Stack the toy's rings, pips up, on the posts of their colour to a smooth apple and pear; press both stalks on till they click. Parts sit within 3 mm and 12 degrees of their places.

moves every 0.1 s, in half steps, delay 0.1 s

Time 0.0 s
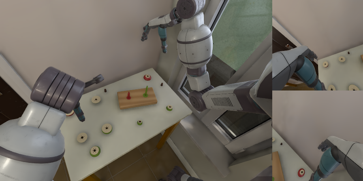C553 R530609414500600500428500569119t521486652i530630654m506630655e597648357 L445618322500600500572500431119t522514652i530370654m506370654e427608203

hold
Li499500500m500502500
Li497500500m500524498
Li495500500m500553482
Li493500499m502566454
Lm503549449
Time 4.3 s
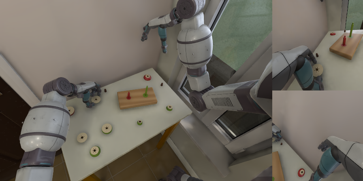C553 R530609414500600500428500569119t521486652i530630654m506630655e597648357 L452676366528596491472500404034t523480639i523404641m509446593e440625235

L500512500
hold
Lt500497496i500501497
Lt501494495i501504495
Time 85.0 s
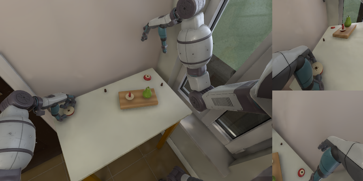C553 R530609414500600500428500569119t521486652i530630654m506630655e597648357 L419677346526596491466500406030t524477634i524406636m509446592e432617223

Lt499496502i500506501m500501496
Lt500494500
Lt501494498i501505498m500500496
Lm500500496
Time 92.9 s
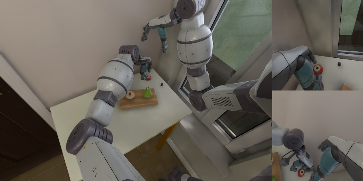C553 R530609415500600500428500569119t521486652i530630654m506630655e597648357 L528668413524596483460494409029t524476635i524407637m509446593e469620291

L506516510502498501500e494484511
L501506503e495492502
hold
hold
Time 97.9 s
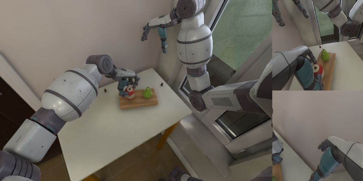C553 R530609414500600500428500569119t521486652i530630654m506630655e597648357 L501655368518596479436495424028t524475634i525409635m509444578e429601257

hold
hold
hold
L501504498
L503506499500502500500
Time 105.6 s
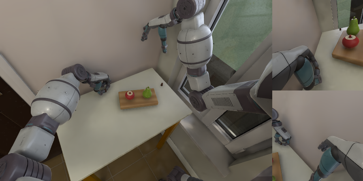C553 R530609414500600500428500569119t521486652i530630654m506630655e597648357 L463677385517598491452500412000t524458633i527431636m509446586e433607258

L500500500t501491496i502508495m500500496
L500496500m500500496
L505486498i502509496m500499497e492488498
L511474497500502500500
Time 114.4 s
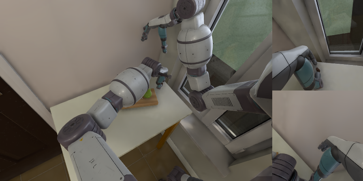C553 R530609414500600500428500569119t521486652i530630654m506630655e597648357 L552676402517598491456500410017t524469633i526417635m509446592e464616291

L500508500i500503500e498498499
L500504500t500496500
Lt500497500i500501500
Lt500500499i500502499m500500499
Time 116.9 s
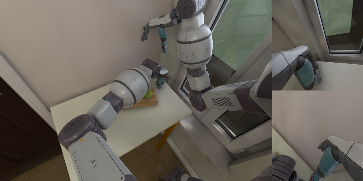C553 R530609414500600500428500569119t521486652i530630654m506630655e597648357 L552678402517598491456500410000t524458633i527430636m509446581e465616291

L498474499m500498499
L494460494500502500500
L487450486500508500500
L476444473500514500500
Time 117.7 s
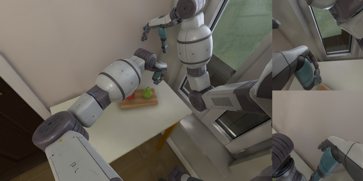C553 R530609414500600500428500569119t521486652i530630654m506630655e597648357 L545659394515598490444500417000t524458633i528430636m509444579e452607288

L443444440498532499500
L444452443498532499500
L448464448496530498500e461472470
L461478459496524498500
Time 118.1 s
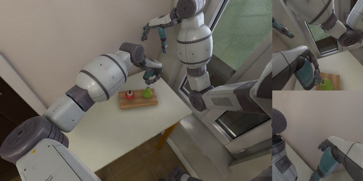C553 R530609414500600500428500569119t521486652i530630654m506630655e597648357 L531646380512598487424501435000t524458633i528430636m509444579e441600279

L472486472498516499500
L484496483497510501500
L493500492
L496502498
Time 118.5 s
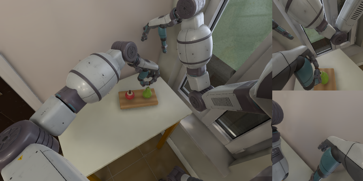C553 R530609414500600500428500569119t521486652i530630654m506630655e597648357 L526644374511598485418500443000t524458633i528430636m509444579e436597275

hold
L500500500
L501500498500502500500
hold
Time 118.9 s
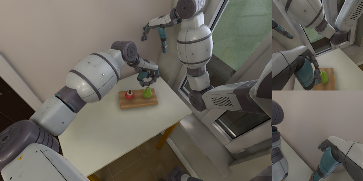C553 R530609414500600500428500569119t521486652i530630654m506630655e597648357 L525644374511598484418500443000t524458633i528430636m509444579e436597275

hold
L501502503
L501506503
L502512501
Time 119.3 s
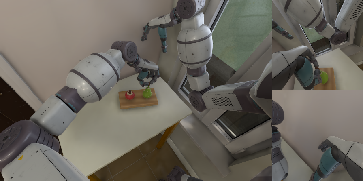C553 R530609414500600500428500569119t521486652i530630654m506630655e597648357 L525644374511598484417500444000t524458633i528430636m509444579e436597275

L502514501
L502516501
L500518500
L500516500t502491497i501509495m500500499
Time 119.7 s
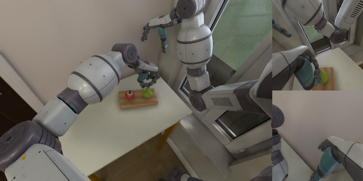C553 R530609414500600500428500569119t521486652i530630654m506630655e597648357 L526647374511598484417500444000t524458633i528430636m509444579e437599275

L500512500
L500510500
L500510500
L500510500t501494497i501507496
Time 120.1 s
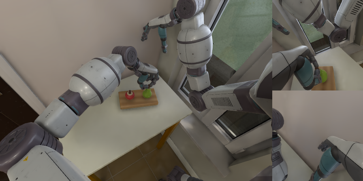C553 R530609414500600500428500569119t521486652i530630654m506630655e597648357 L526650374511598484417500444000t524458634i527430636m509444578e438600275

L500514500t501495498i501506497
L500516500t501494497i501507496
L498518499t501492497
L498516499i501508496
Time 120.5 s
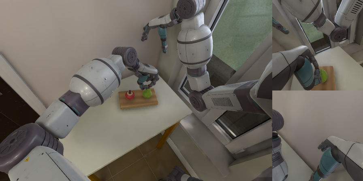C553 R530609414500600500428500569119t521486652i530630654m506630655e597648357 L526651374511598485417500444001t525459633i527431635m509444578e438601275

Lt501491497
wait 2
L501506498
L501502498
L500496500
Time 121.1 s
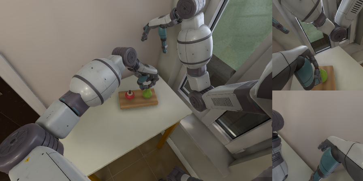C553 R530609414500600500428500569119t521486652i530630654m506630655e597648357 L526651374511598484417500444001t525459633i527431635m509444578e438601275

L500492500
hold
hold
L501496498
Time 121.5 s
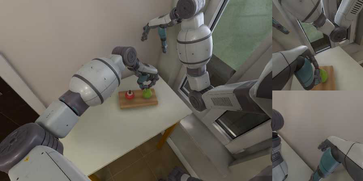C553 R530609415500600500428500569119t521486652i530630654m506630655e597648357 L526651374510598484417500444000t525458634i527431636m509444578e438601275

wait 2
L500498500t501493497i501506496
L500500500t500498499i500502499
Lt500501500i500499500
hold
Lt500502500i500499500
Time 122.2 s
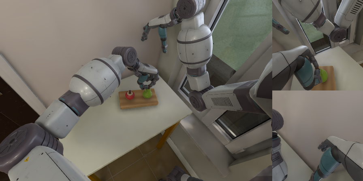C553 R530609415500600500428500569119t521486652i530630654m506630655e597648357 L526650374511598484417500444000t525458634i527431636m509444578e438601275

Li500499500
Lt500503500i499497500
Lt500506500i499492500m500501504
Lt500504499m500502508
Lt500501499m500501510
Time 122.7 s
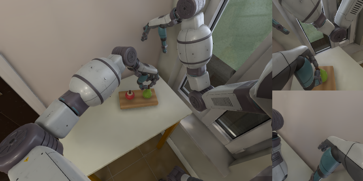C553 R530609414500600500428500569119t521486652i530630654m506630655e597648357 L526650374511598484417500444006t524462634i527426636m509444579e438601275

Lt500498500m500501509
L500496500t500498500i500499499m500500506
L500490500t500501500i500498499m500500504
L501476498t500505500i499495500e492482502
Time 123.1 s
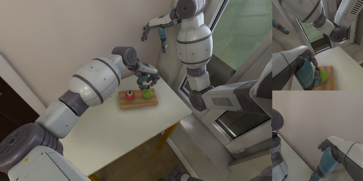C553 R530609414500600500428500569119t521486652i530630654m506630655e597648357 L526650374511598484417500444008t524463633i526421636m509446590e438601275

L502460492t500509502i499492500
L505438478t500508500i499492500
L510426460
L514422444
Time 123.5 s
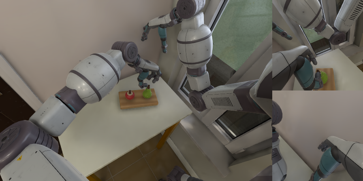C553 R530609415500600500428500569119t521486652i530630654m506630655e597648357 L526642372511598484417500444020t524470634i525414635m509446592e435596274

L516426436e468466474
L514440439
L510456451
L508478468
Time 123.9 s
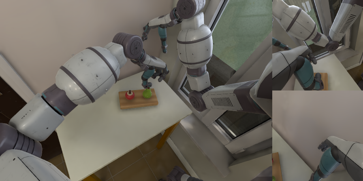C553 R530609414500600500428500569119t521486652i530630654m506630655e597648357 L529627361510598485417500444023t524472633i525411635m509446592e429590269

L506492485
L502498496
hold
hold
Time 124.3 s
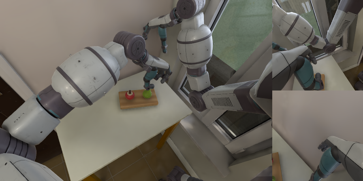C553 R530609414500600500428500569119t521486652i530630654m506630655e597648357 L531623355510598485417500444023t524472633i525411635m509446592e428589267

hold
hold
hold
hold
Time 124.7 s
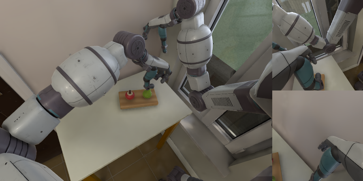C553 R530609414500600500428500569119t521486652i530630654m506630655e597648357 L531623355511598484417500444023t524472633i525411635m509446592e428589268

hold
hold
hold
hold
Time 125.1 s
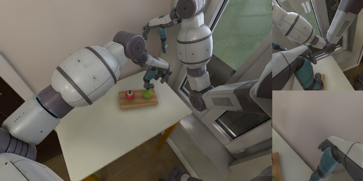C553 R530609414500600500428500569119t521486652i530630654m506630655e597648357 L531623355511598484417500444023t524472633i525411635m509446592e428589268

done
